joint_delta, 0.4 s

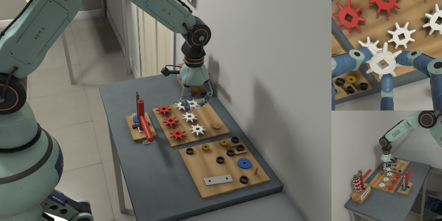R joints 0 29 94 0 48 -37, 518 -1 107, 1 -1 -100, 79 61 1, 35, tips 0 -30 146, 17 12 146, -22 13 145. Torso joints 274. Base. Camera 172 -846 771, 23 76 -61, 96 -29 0

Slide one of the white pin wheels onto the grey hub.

R451361665490480640485t500504499i498495499m500499500 B500500500
